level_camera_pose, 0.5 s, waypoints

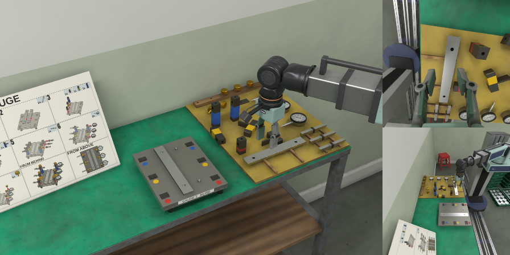R 203 835 1044, -1 100 -1, -60 0 80, 42. Base. Camera 926, -2 60 80, 100 3 0
R551709511499600499440500580042 B500500500

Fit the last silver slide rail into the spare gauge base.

R560713518500600500454500589042
